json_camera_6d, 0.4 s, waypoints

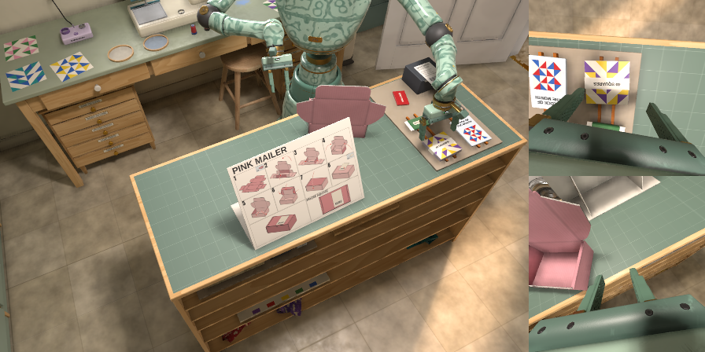R 60 -334 1585, 14 97 21, -99 15 -5, 45. L 614 -156 1473, 16 68 72, -95 29 -6, 110. Base. Camera 1220, -4 -59 -81
{"right": {"position": [0.060, -0.334, 1.585], "rotation": [0.082, 0.203, -0.976, -0.987, 0.150, -0.051], "gripper": 0.045}, "left": {"position": [0.614, -0.156, 1.473], "rotation": [0.254, 0.677, -0.691, -0.954, 0.292, -0.065], "gripper": 0.110}, "base": [0.000, 0.000, 0.000]}

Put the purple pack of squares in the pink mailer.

{"right": {"position": [0.061, -0.334, 1.585], "rotation": [0.082, 0.203, -0.976, -0.987, 0.150, -0.051], "gripper": 0.045}, "left": {"position": [0.647, -0.148, 1.462], "rotation": [0.448, 0.716, -0.535, -0.893, 0.390, -0.226], "gripper": 0.110}, "base": [0.000, 0.000, 0.000]}
